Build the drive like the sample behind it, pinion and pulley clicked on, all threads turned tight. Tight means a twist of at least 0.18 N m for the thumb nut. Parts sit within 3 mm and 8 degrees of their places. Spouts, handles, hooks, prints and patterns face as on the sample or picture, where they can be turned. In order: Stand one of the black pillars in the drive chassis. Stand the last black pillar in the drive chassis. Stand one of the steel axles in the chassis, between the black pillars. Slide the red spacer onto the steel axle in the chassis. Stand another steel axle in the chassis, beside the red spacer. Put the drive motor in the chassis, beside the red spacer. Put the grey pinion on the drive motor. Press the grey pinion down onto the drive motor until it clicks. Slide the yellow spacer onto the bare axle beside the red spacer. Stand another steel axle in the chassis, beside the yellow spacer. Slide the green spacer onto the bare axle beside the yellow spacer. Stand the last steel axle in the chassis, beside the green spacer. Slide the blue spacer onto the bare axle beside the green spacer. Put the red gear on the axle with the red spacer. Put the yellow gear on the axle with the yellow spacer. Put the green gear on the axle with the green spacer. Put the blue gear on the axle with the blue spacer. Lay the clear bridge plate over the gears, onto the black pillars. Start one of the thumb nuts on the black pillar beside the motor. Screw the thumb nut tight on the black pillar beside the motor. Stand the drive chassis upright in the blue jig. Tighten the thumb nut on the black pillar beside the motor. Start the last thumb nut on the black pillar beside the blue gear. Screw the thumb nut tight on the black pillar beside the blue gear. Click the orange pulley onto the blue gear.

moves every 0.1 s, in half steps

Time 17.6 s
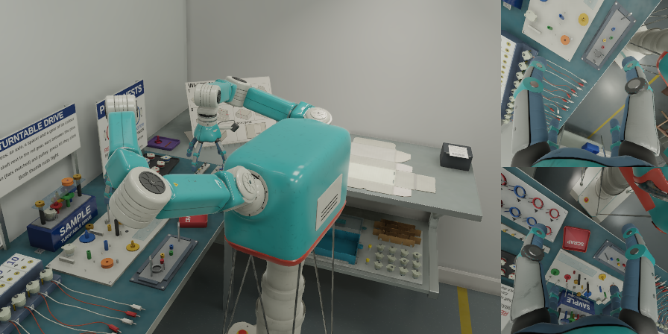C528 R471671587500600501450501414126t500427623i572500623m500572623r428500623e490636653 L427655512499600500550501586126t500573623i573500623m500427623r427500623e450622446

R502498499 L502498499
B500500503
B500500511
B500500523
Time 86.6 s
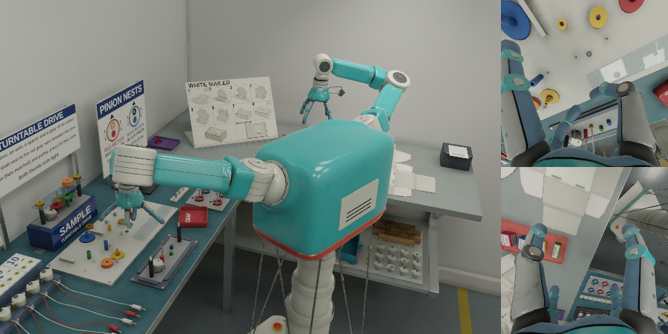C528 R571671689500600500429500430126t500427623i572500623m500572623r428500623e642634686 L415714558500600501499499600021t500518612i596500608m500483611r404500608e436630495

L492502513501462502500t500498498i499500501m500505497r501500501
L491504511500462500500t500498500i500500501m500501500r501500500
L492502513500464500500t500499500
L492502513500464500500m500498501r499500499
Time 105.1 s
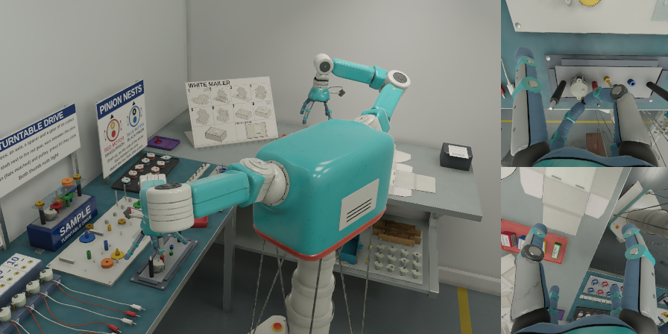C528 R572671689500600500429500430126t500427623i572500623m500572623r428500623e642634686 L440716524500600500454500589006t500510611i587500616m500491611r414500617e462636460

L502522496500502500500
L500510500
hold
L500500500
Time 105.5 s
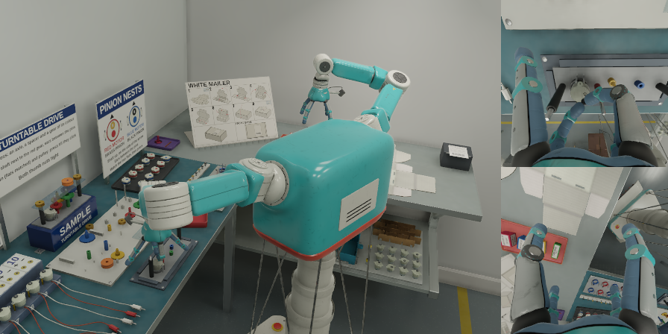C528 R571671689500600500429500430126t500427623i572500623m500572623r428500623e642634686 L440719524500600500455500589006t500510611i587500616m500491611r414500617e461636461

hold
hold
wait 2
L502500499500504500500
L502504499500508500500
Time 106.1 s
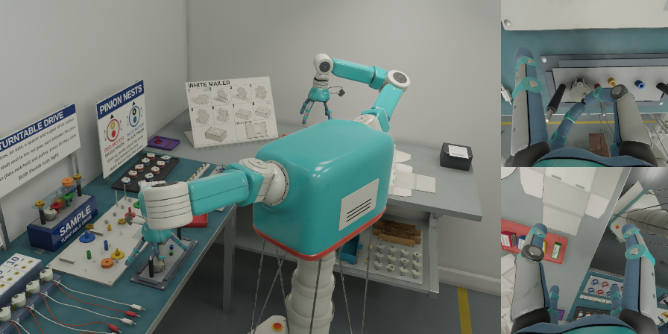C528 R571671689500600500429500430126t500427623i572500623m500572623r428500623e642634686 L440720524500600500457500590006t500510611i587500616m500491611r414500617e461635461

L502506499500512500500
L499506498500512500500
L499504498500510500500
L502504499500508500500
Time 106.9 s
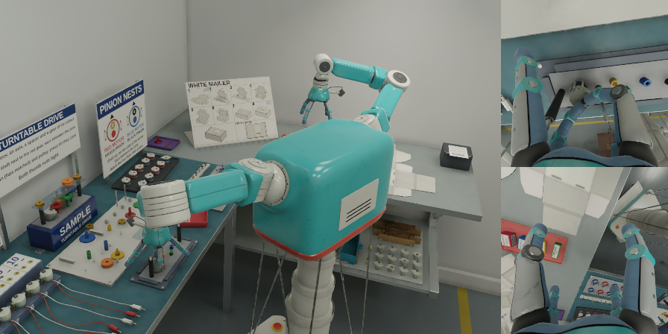C528 R571671689500600500429500430126t500427623i572500623m500572623r428500623e642634686 L440722524500600500466500594006t500510611i587500616m500491611r414500617e460635463

L502502499
hold
hold
hold
Lt500498499m500503498
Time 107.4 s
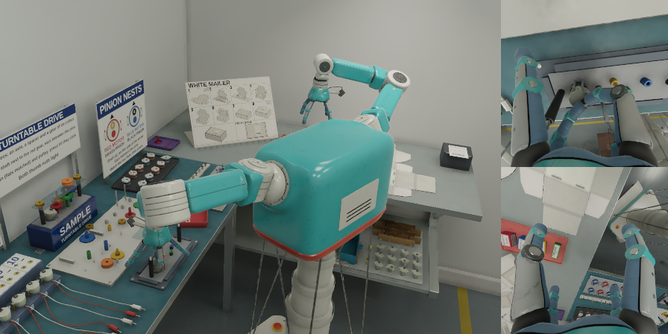C528 R571671689500600500429500430126t500427623i572500623m500572623r428500623e642634686 L440723524500600500466500594006t500510611i587500616m500491611r414500617e459635463

Lt500499500m500501500
Lt500502500m500498500
Lt500503500m500497500
Lt500505500m500495500
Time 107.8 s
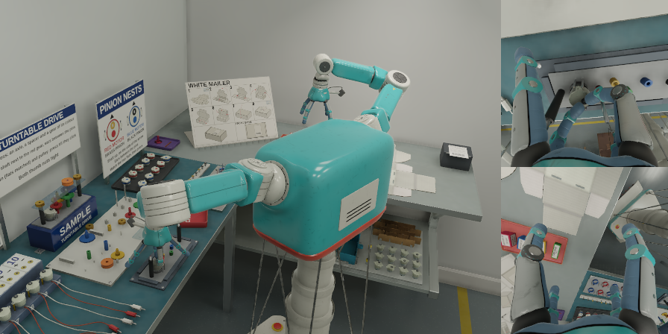C528 R571671689500600500429500430126t500427623i572500623m500572623r428500623e642634686 L440723524500600500466500594008t500511611i587500616m500490611r414500617e459635463

Lt500505500i503500498m500494500r496500497
L500498500i505500496r495500496
Li507500494r493500494
Li506500495r494500495
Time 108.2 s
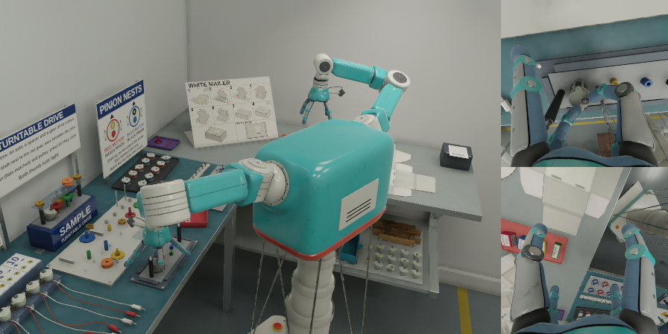C528 R571671689500600500429500430126t500427623i572500623m500572623r428500623e642634686 L440723524500600500466500594018t500516611i590500614m500484611r411500615e459635463

Li506500495r494500495
Li506500495
Li503500497r495500495
Li502500498r495500495
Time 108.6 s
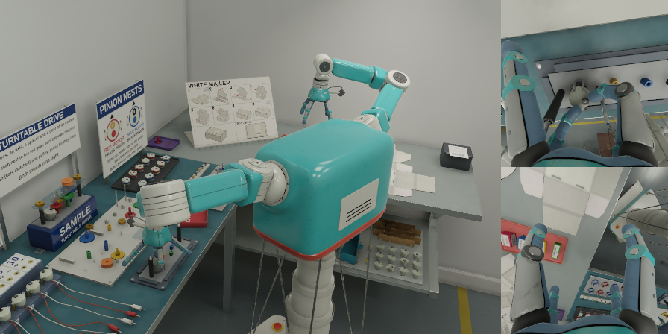C528 R571671689500600500429500430126t500427623i572500623m500572623r428500623e642634686 L440723524500600500466500594019t500516611i595500609m500484611r408500612e459635463

Lr497500497
Lr497500497
L500490500
L500478500r494500495
L500462500
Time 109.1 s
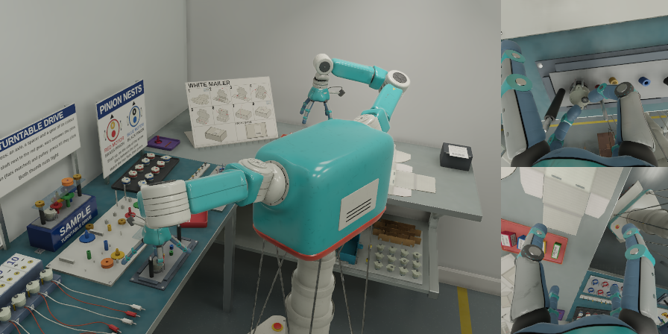C528 R571671689500600500429500430126t500427623i572500623m500572623r428500623e642634686 L440721524500600500466500594019t500516611i596500609m500484611r408500612e460635462

L500446500r497500497
L500446500r498500498
L498460501
L497478499r497500497
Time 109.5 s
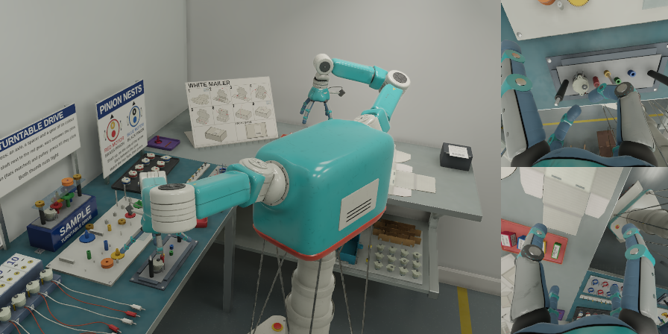C528 R571671689500600500429500430126t500427623i572500623m500572623r428500623e642634686 L440711524500600500466500594019t500516611i596500609m500484611r406500610e464636459

hold
hold
Lr498500498
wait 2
Lr497500497
Lt500507506i497500503m500493506r500500499
Lt500523513i490500508m500476513r507500505
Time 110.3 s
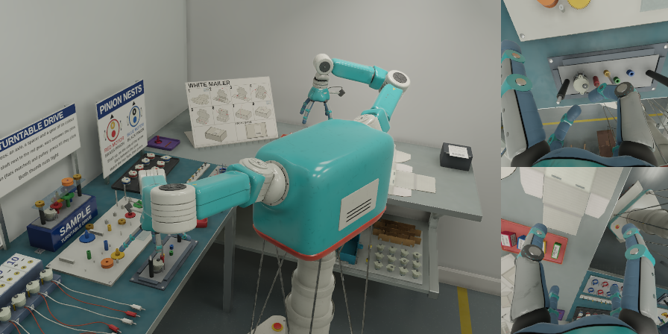C528 R571671689500600500429500430126t500427623i572500623m500572623r428500623e642634686 L440710524500600500466500594021t500517612i596500609m500483612r407500611e464636459

Lt500540514i482500512m500459514r516500510
Lt500546507i479500512m500452507r518500510
Lt500536500m500463500r512500506
Lt500520497r505500502
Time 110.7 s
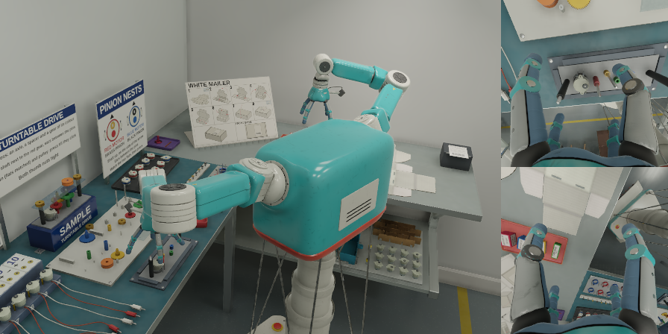C528 R571671689500600500429500430126t500427623i572500623m500572623r428500623e642634686 L440710524500600500466500594116t500565626i576500621m500436626r427500624e464636459

Lr500500499
Lr498500498
Lt500496499i494500500m500503499r501500497
L503498501500498500500m500504500r501500497
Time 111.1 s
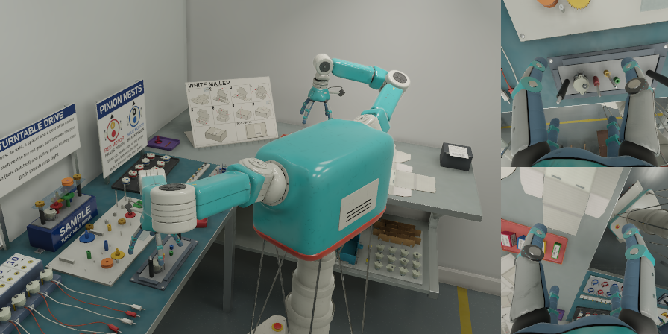C528 R571671689500600500429500430126t500427623i572500623m500572623r428500623e642634686 L440710524500600500465500594126t500570623i570500623m500430624r433500626e464636459

L503500501t500495500i494500500m500504500
L502500499500498500500t500496500i495500500m500504500e501508497
L502500499t500496500i494500500m500504500r502500499
L502500499501498502500i494500500m500504499r504500499
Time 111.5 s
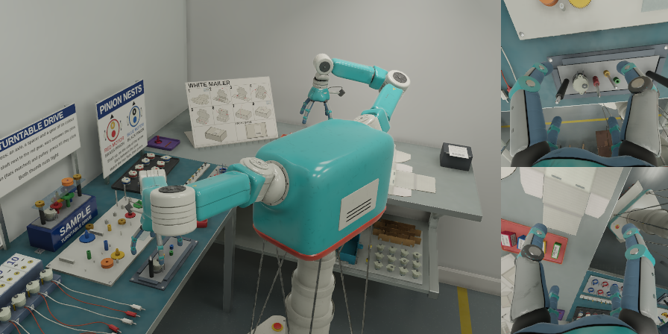C528 R571671689500600500429500430126t500427623i572500623m500572623r428500623e642634686 L440711524500600500464500593116t500564623i563500623m500435624r434500623e464637459

L502502499500498500500t500497500i495500500m500503499r504500500
L502502499500496500500t500497500i495500500m500504500r504500500
L500502500t500497500i494500500m500505500r505500500
L500500500500498500500t500497500i494500500m500505500
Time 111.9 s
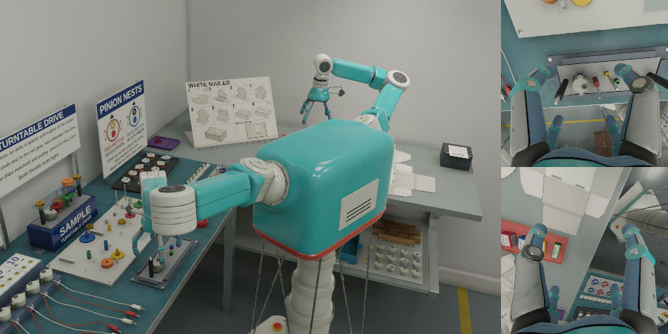C528 R571671689500600500429500430126t500427623i572500623m500572623r428500623e642634686 L440712524500600500462500593107t500561623i557500623m500440623r440500623e464637459

L500500500500498500500t500497500i494500500m500505500r505500500
L502502499500496500500t500497500i494500500m500505500r505500500
Lt500497500i494500500m500505500r505500500
L502500499500498500500t500497500i494500500m500505500r505500500
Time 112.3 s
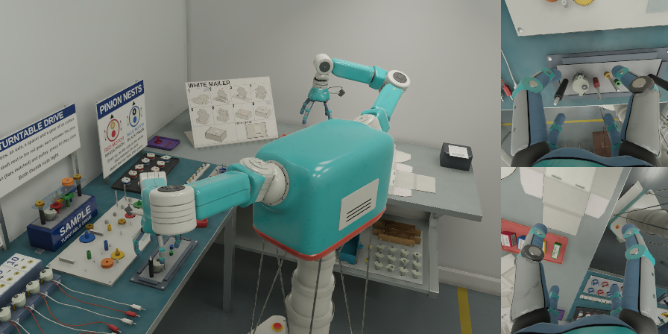C528 R571671689500600500429500430126t500427623i572500623m500572623r428500623e642634686 L440712524500600500460500592098t500557623i550500623m500446623r445500623e464636459

L500500500500498500500t500496500i494500500m500505500r505500500
L500502500500496500500t500496500i495500500m500505500r505500500
L502502499t500496500i495500500m500505500r505500500
L502500499500496500500t500496500i495500500m500505500r505500500
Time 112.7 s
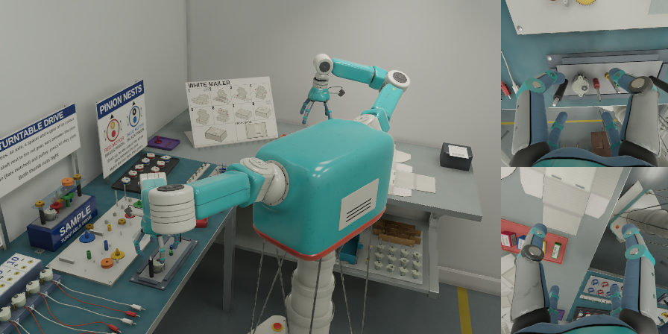C528 R571671689500600500429500430126t500427623i572500623m500572623r428500623e642634686 L440713524500600500458500591088t500553623i544500623m500451623r451500623e464636459

L502500499t500496500i495500500m500505500r505500500
L500502500500498500500t500496500i495500500m500505500r505500500
L500502500500498500500t500496500i495500500m500505500r505500500
L502500499500496500500t500496500i495500500m500505500r505500500
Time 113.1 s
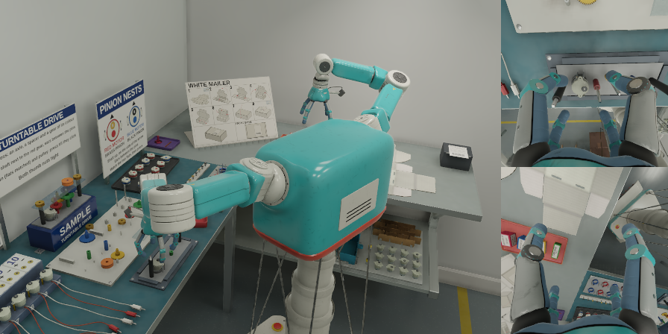C528 R571671689500600500429500430126t500427623i572500623m500572623r428500623e642634686 L440714524500600500456500590078t500548623i539500623m500457623r456500623e463636460

L502500499t500496500i495500500m500505500r505500500
L502502499500498500500t500495500i495500500m500505500r505500500
L500502500500498500500t500495500i495500500m500505500r505500500
L500500500500496500500t500495500i495500500m500505500r505500500
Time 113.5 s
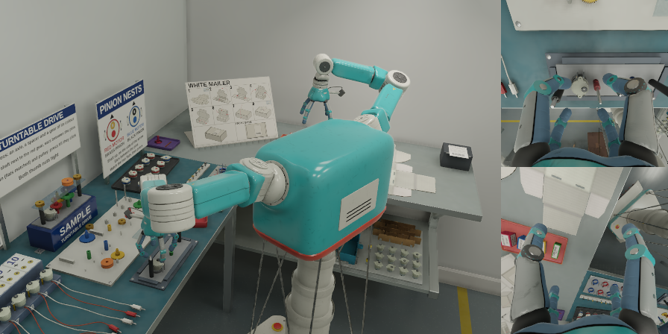C528 R571671689500600500429500430126t500427623i572500623m500572623r428500623e642634686 L440715524500600500454500589067t500542623i533500623m500462623r461500623e463636460

L499500498t500495500i495500500m500505500r505500500
L499502498500498500500t500495500i495500500m500505500r505500500
L500502500500498500500t500495500i495500500m500505500r505500500
Lt500495500i495500500m500505500r505500500
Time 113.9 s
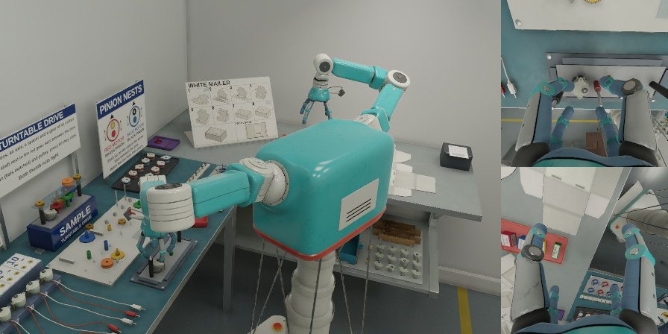C528 R571671689500600500429500430126t500427623i572500623m500572623r428500623e642634686 L440715524500600500453500588056t500536623i528500623m500467623r467500623e463636460

L502500499501498502500t500495500i495500500m500505500r505500500
L502502499501496502500t500495500i495500500m500505500r505500500
Lt500495500i495500500m500505500r505500500
L500500500t500495500i495500500m500505500r505500500
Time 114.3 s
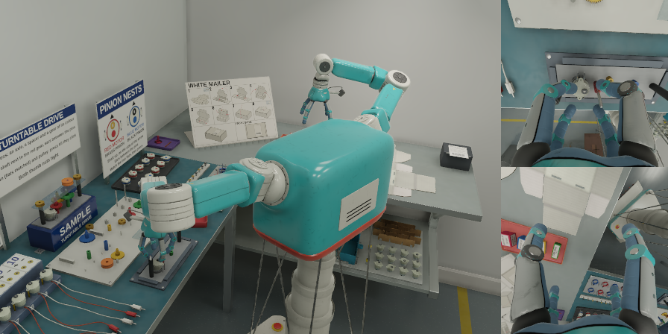C528 R571671689500600500429500430126t500427623i572500623m500572623r428500623e642634686 L440716524499600500451499587044t500530623i522500623m500473623r472500623e463636460

L500502500t500495500i495500500m500505500r505500500
Lt500495500i495500500m500505500r505500500
L502500499t500495500i495500500m500505500r505500500
L502500499t500495500i495500500m500505500r505500500
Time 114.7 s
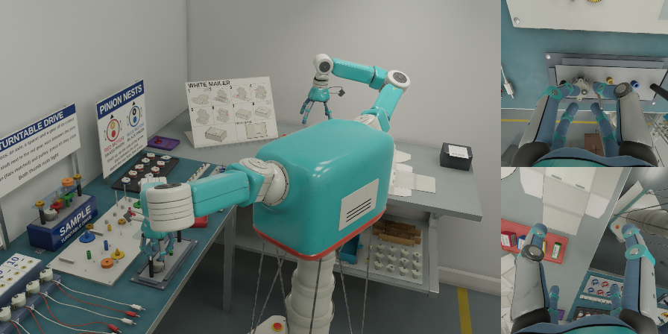C528 R571671689500600500429500430126t500427623i572500623m500572623r428500623e642634686 L440717524499600500451500587033t500524623i517500623m500478623r478500623e462636460

L502502499t500495500i495500500m500505500r505500500
Lt500495500i495500500m500505500r505500500
L500500500t500495500i495500500m500505500r505500500
L500502500t500495500i495500500m500505500r505500500
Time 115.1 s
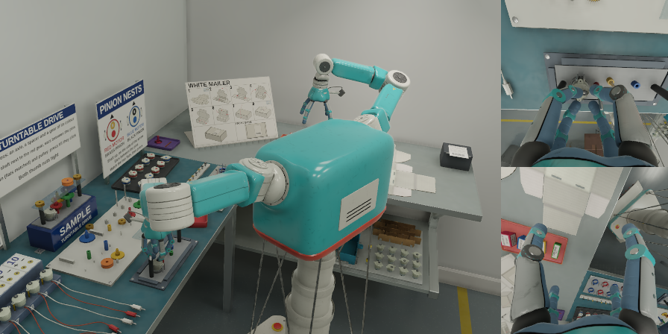C528 R571671689500600500429500430126t500427623i572500623m500572623r428500623e642634686 L440717524499600500451499587022t500518623i512500623m500484623r483500623e462636460

L501506497t500495500i495500500m500505500r506500500
L501508497t500495500i494500500m500506500r506500500
L500508500t500495500i494500500m500506500r506500500
L501508502t500495500i494500500m500506500r506500500
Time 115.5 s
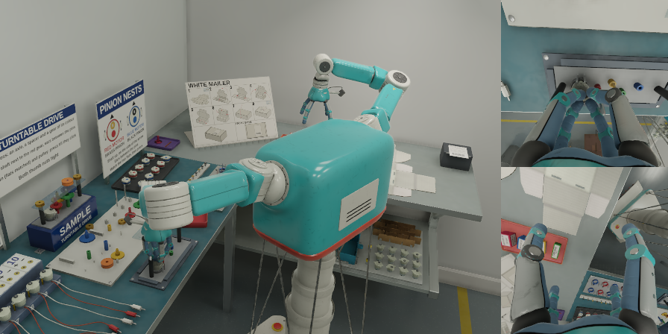C528 R571671689500600500429500430126t500427623i572500623m500572623r428500623e642634686 L440719524499600500451500587010t500512623i506500624m500489624r489500624e461635461

L500508500t500494500m500506500r506500500
L502508499t500494499m500507499r506500499
L502512499t500494500i498500499m500507499r507500499
L501518497t500493499m500504498
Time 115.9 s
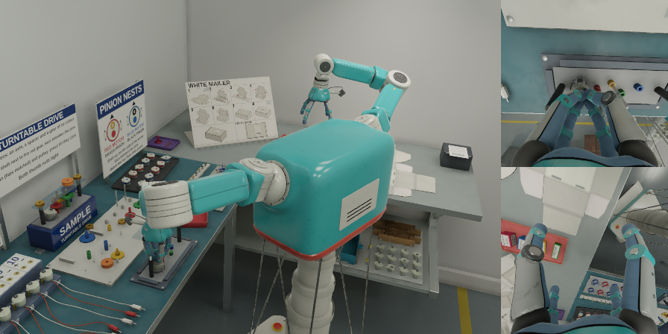C528 R572671689500600500429500430126t500427623i572500623m500572623r428500623e642634686 L440720524499600500451499587004t500509625i505500624m500491626r493500624e461635462

L501520497t500496497i493500496m500509495r507500496
L501524497t500496496i491500496
L499524496t500493495i488500494m500513493r510500494
L499516496t500492495i487500493m500514492r512500493
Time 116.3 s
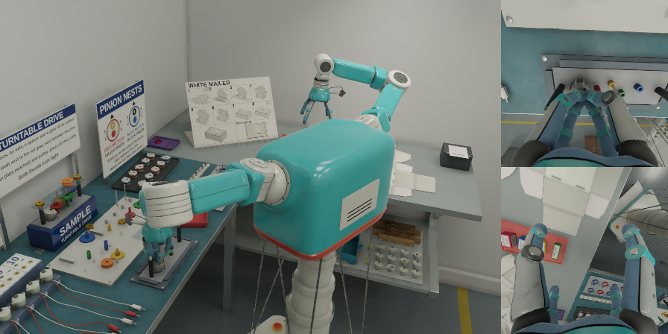C528 R572671689500600500429500430126t500427623i572500623m500572623r428500623e642634686 L440720524498600500451499587003t500508623i505500623m500492624r492500624e460635462

L501506497i487500493m500514492r513500493
L501492497t500496497i492500495m500509494r508500495
L501480497t500503499i503500499m500499498r499500498
L502474499t500508500i510500499m500492499r492500499
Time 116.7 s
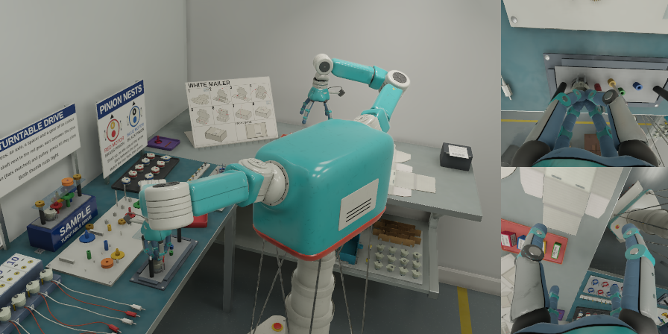C528 R571671689500600500429500430126t500427623i572500623m500572623r428500623e642634686 L440718524499600500451500587006t500510623i506500623m500491623r492500622e462635461

L503476501i511500500m500492499r491500500
L500486500m500494500
L500492500
hold
